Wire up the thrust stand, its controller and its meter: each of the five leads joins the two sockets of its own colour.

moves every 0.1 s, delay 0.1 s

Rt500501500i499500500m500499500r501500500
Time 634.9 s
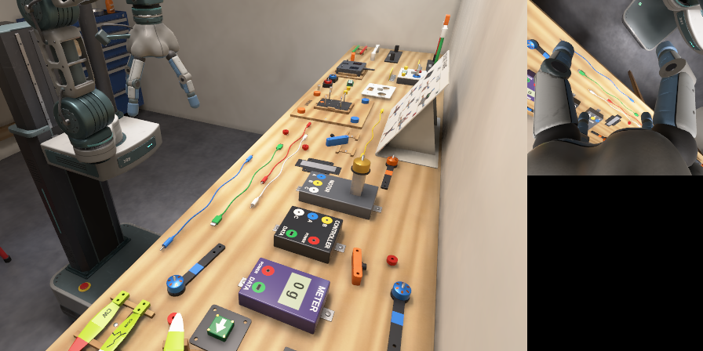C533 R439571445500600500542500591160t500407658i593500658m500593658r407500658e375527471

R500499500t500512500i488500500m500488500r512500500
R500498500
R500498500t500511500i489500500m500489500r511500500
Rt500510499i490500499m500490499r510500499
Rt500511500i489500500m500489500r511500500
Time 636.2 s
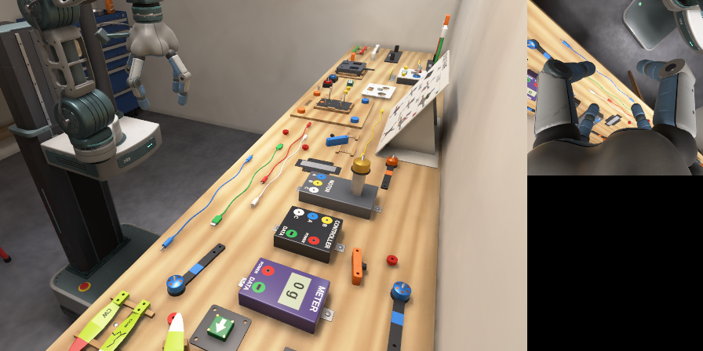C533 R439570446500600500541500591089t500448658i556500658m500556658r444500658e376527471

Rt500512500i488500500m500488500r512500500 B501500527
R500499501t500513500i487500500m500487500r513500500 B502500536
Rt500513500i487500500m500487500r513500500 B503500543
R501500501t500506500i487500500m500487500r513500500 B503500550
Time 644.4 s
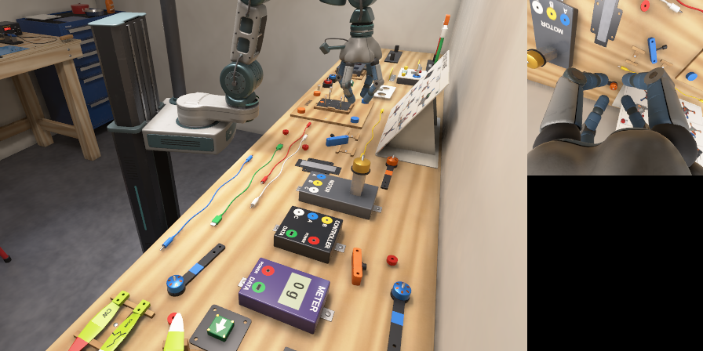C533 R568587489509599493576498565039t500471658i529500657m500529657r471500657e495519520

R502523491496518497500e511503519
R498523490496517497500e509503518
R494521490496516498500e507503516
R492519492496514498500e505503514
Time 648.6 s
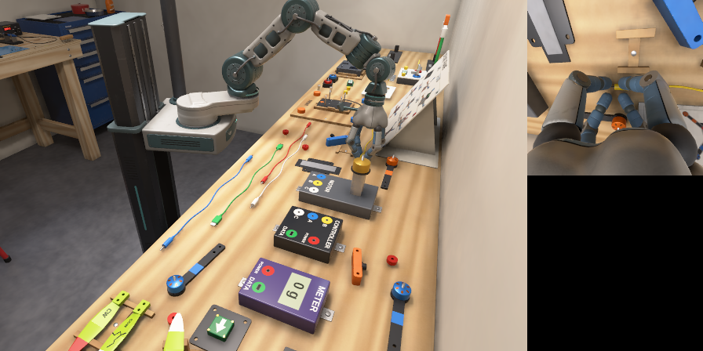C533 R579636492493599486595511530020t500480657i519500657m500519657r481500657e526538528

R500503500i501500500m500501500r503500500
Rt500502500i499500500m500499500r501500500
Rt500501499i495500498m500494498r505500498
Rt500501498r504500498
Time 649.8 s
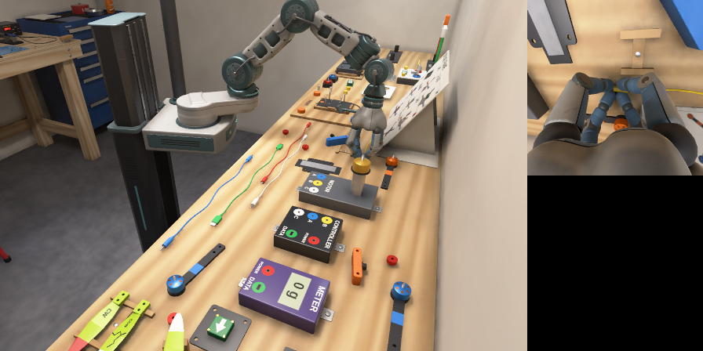C533 R578636490494599486595510530013t500484656i517500657m500516657r488500655e525538527

R491502483500498501500
R491502482500497500500
R490502481500497500500e496501493
R490502481500497500500
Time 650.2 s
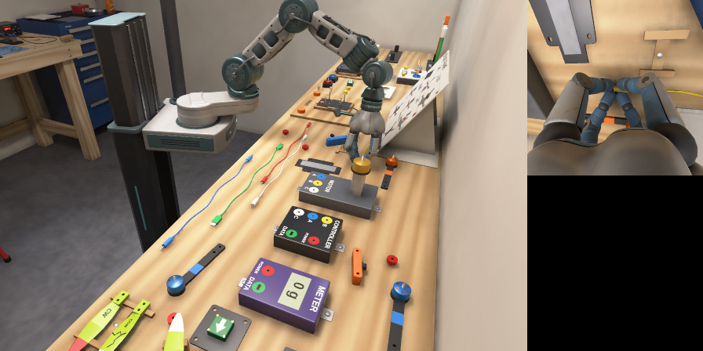C533 R574636482494599486594510534013t500484656i518500657m500516657r488500655e524537523

R491502482499496501500
R491502481499496501500
R491502484500497500500
R494502489t500497501i498500499m500499499r497500501
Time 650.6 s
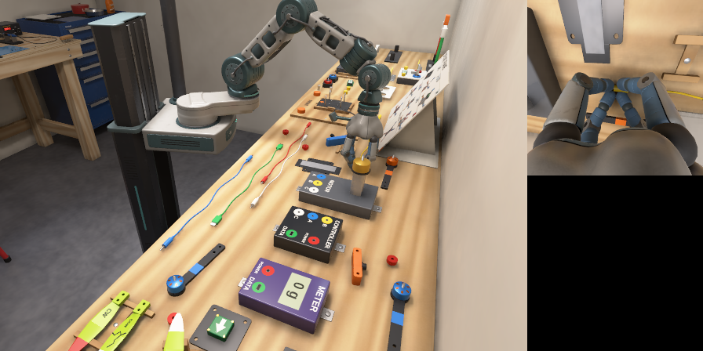C533 R571636476495599486592511538013t500484656i518500657m500516657r488500655e523537520

R497502494t500494501i503500500m500504500r491500502
Rt500492501i507500500m500508500r488500502
R499502499499499501500t500493501i507500501m500509501r489500502
R500499500496499502500i508500501m500510501
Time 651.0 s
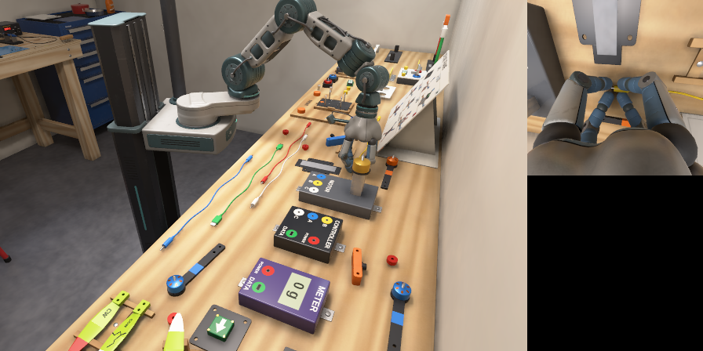C533 R569636473495599486591510539022t500478657i520500656m500519657r480500657e522537518

R501496502492500503500i508500501m500509501
R502493505486500505500i507500501m500507501
R502491507482500507500i501500500m500502500r499500500
R506490511479500508500i498500500m500498500
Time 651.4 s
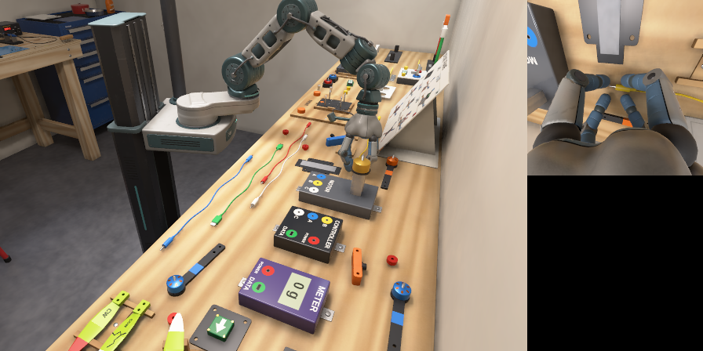C533 R569635473491596475591519538034t500475657i528500657m500528658r475500658e524537523

R508490514478500509500
R509492517478500509500
R509493518479500508500
R507494515483500506500
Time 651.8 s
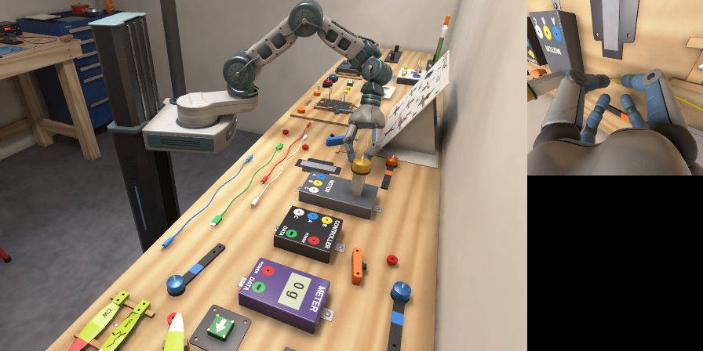C533 R572630478480583447587540530032t500475657i526500657m500526657r475500658e533543536

R504496510488501505500
R502498505493501503500
hold
hold
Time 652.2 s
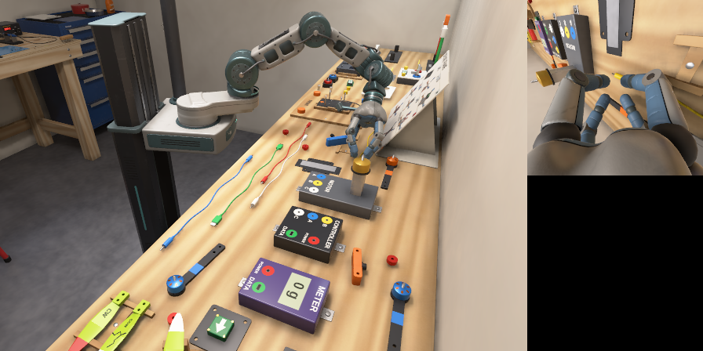C533 R574628482474570433584550521032t500475657i526500657m500526657r474500658e539552544

hold
R497503495m500499500r501500500
R495507491500501500500t500503499i495500498m500494498r506500498
R493510488500502500500t500501500i500500501m500499500r501500500
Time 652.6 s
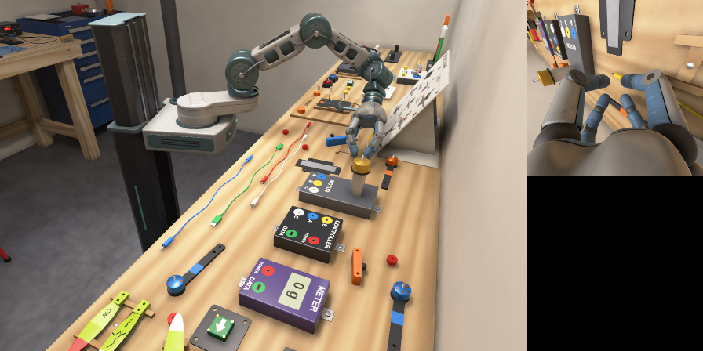C533 R573629481474569433584551520032t500475657i526500657m500526657r475500658e539552543

R493512487500502500500t500503499i496500498m500496498r505500498
R495511490t500500501i501500501m500501501r498500501
R497509494t500504501i496500501m500497501r504500501
R499507498i492500501m500493501r503500501
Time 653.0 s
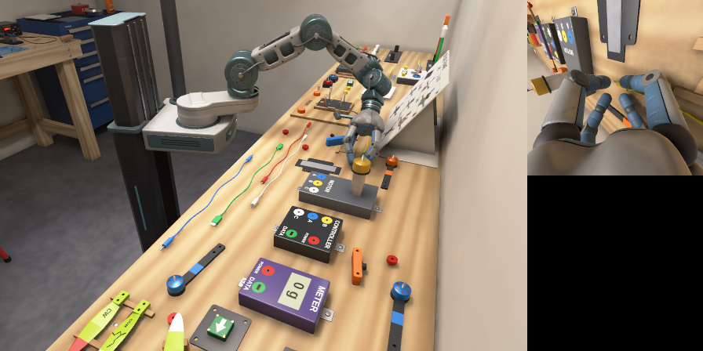C533 R571633476472569434584551518026t500477657i523500656m500523656r478500656e540553540

R500505500t500505500i496500500m500496500r504500500
R500503500t500506500i495500500m500495500r505500500
R500503500t500503499i498500499m500498499r503500499
Rt500504498i493500497m500494497r507500497
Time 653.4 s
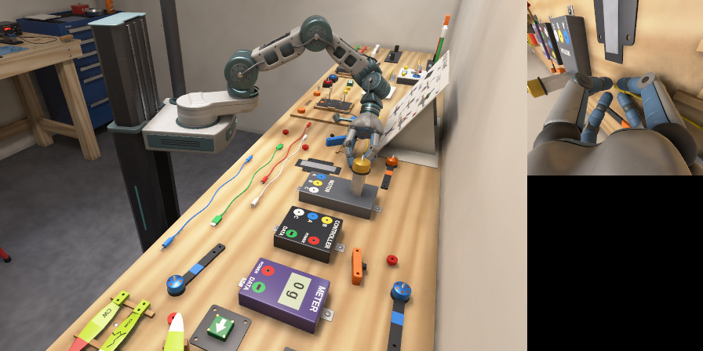C533 R571635476473569433584551518017t500482658i518500657m500518657r481500657e540554540

Rt500503497i492500496m500493496r507500496
hold
hold
R500501499t500502500i492500497m500492497r502500499
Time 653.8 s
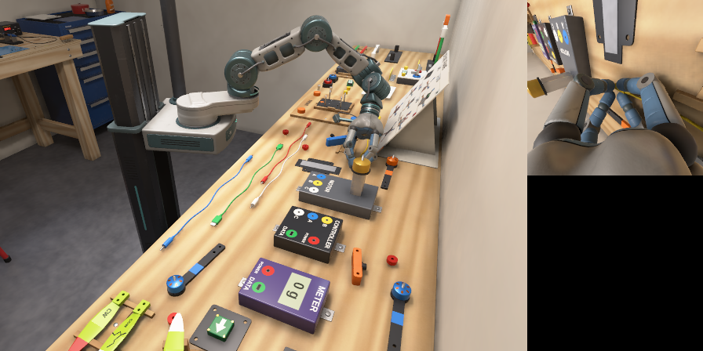C533 R571635476473569433584551518012t500487655i517500657m500517656r489500654e540554540

R500499500
R500494500
R500489501r502500499
R500489501t500499500i495500498m500495498r499500501
R501492501r498500501
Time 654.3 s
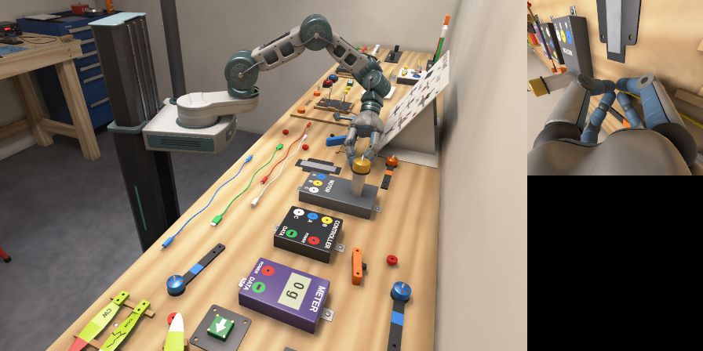C533 R571632476473570434584551518011t500488655i517500657m500517657r489500654e539552540

R501496500
R500498500t500502499i491500496m500491496r503500499
hold
hold
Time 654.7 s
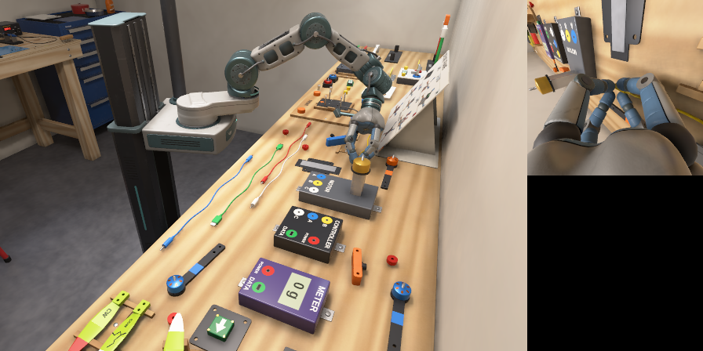C533 R571631476473570434584551518011t500487655i517500657m500517657r488500655e539552540

R497496494499501498500m500491496
R493490488497501495500t500499501i496500498m500495498r498500501
R486484481495501492500
R480482476494500490500t500499501
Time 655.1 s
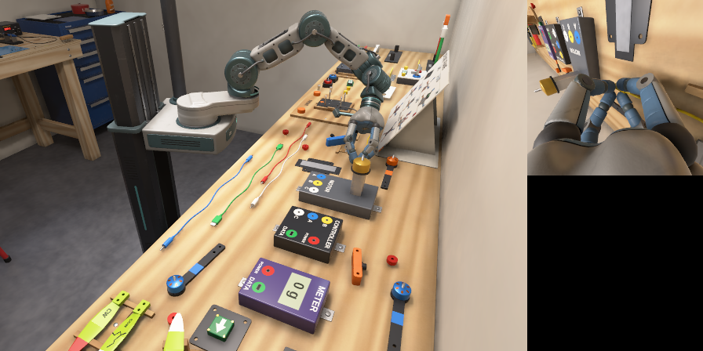C533 R569628473475569432587547516012t500487656i517500657m500517657r489500655e535546539

R474484474494500489500t500502499i491500496m500491496r503500499
R470488476494501488500t500503499i490500496m500490496r504500498e470476498
R467493480495501488500r504500498
R464497483495500488500t500502499
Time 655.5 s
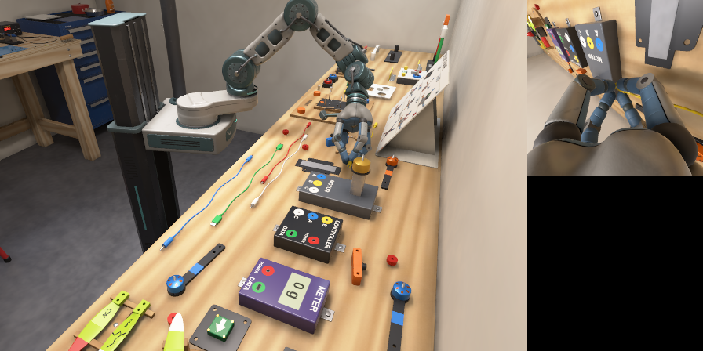C533 R559622463485566426593535512011t500487656i517500657m500517657r489500655e526538538

R462499485495500488500t500499501i495500498m500495498r499500501
R460501488495501488500
R459502492495501488500
R461504495496500488500t500498501i498500500m500498500r496500502
